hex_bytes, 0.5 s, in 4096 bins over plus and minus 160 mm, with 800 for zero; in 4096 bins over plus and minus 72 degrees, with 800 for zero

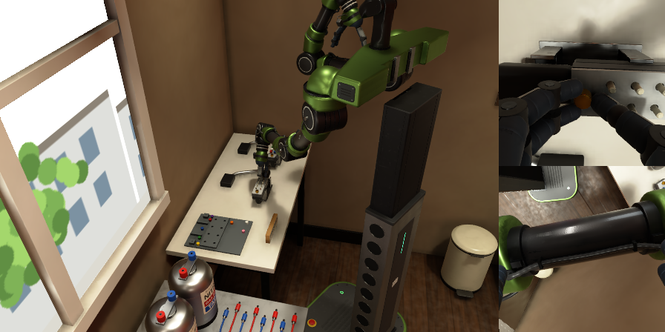R 373 635 1705, 0 100 0, -71 0 71, 126, tips 0 -75 146, 12 74 147, -12 74 147. L 1 1306 1763, 1 100 3, -32 3 -95, 7, tips 0 16 146, 12 -8 147, -12 -7 147. Base. Camera 2261, -3 58 82, 100 5 0

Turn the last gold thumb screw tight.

80080080080080080000080080080080080080080080080080A7F48087FA816B39FFF8007C67EB8008327E380083F7E7800800800
